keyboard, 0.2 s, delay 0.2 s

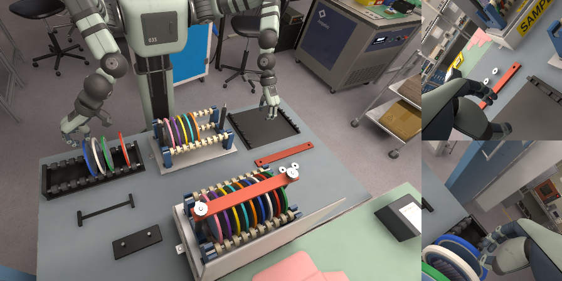R -352 568 429, -2 100 -1, -91 -3 -42, 12, tips 12 27 104, 20 51 105, 5 52 105, -8 33 55. L 277 617 661, 0 100 0, -42 0 91, 41, tips 12 -13 104, 20 -66 105, 5 -66 105, -8 -34 55. Base. Camera 734, 7 77 63, 100 -9 0

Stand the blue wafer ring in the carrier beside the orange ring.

-
